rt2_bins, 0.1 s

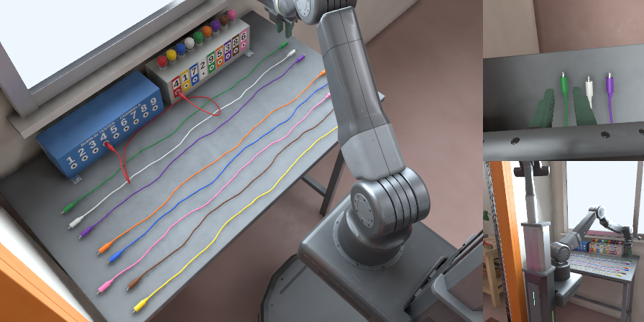R 659 -366 865, 0 -17 -98, -100 0 0, 25. Base. Camera -32 518 1847, 38 -38 -84, -71 -71 0

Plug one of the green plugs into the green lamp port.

0 128 128 128 128 128 128 198 128 128 128
